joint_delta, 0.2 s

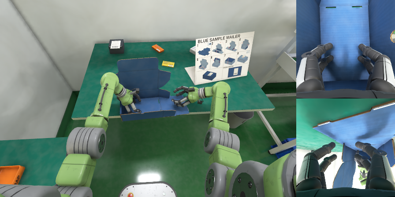R joints 23 14 37 39 90 -110 -150, 615 -207 42, 31 75 -58, -94 33 -7, 49, tips 19 -33 147, 18 32 147, -18 33 147, -18 -33 146. L joints -5 6 66 19 61 -107 38, 571 38 26, 0 -46 -89, -100 0 0, 64, tips 18 40 147, 18 -41 147, -18 -41 146, -18 43 146. Torso joints 683. Base. Camera 103 -5 722, 60 -3 -80, -5 -100 0

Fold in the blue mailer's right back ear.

R458548464477475542487501t500500500i500500500m500501500r500500500 L501484500507499510490499i500500500m500500501r500505502 B500500500
